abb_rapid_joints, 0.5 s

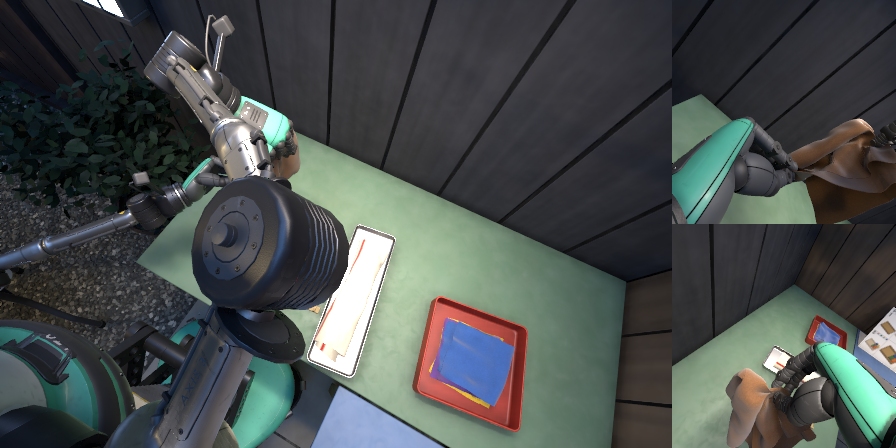R joints 122 8 -115 79 91 -99 147, 551 -48 1082, 21 7 -98, 18 -98 -3, 0, tips 15 41 123, 24 54 125, 6 53 124, -10 43 56, -22 41 51. L joints 11 34 -35 111 -28 -14 147, 521 36 963, 42 -91 -6, -91 -42 0, 0, tips 13 -40 125, 23 -47 124, 4 -49 126, -13 -47 122, -28 -48 109. Torso joints 286. Base. Camera 238 -305 1560, 41 15 -90, 45 -89 5
T_ROB_R: MoveAbsJ [122.0,7.6,-114.8,78.5,91.2,-98.9,146.6], vmax, fine, tool0;
T_ROB_R: g_MoveTo 0.0;
T_ROB_R: Set_thumb [15.1,41.0,122.7];
T_ROB_R: Set_index [23.8,54.1,125.2];
T_ROB_R: Set_middle [5.6,53.2,124.2];
T_ROB_R: Set_ring [-10.1,42.7,56.2];
T_ROB_R: Set_little [-21.9,41.5,50.7];
T_ROB_L: MoveAbsJ [10.5,33.9,-34.8,111.2,-27.9,-13.9,146.8], vmax, fine, tool0;
T_ROB_L: g_MoveTo 0.0;
T_ROB_L: Set_thumb [13.1,-39.5,125.0];
T_ROB_L: Set_index [22.7,-46.7,124.4];
T_ROB_L: Set_middle [3.9,-48.6,125.7];
T_ROB_L: Set_ring [-12.6,-47.3,121.8];
T_ROB_L: Set_little [-28.0,-48.5,109.4];
Set_torso [286.2];
Set_base [0.0,0.0,0.0];

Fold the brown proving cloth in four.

T_ROB_R: MoveAbsJ [122.8,15.2,-115.6,89.2,83.7,-91.0,132.5], vmax, fine, tool0;
T_ROB_R: Set_thumb [17.0,52.0,118.6];
T_ROB_R: Set_index [22.1,48.1,122.7];
T_ROB_R: Set_middle [5.7,48.4,121.8];
T_ROB_R: Set_ring [-10.6,42.1,56.7];
T_ROB_R: Set_little [-21.6,41.5,50.7];
T_ROB_L: MoveAbsJ [28.1,51.0,-49.6,111.2,-12.2,-7.4,147.6], vmax, fine, tool0;
T_ROB_L: g_MoveTo 0.6;
T_ROB_L: Set_thumb [17.2,-64.6,114.7];
T_ROB_L: Set_index [19.3,-35.8,119.5];
T_ROB_L: Set_middle [4.7,-41.4,121.8];
Set_base [0.1,-0.1,0.0];
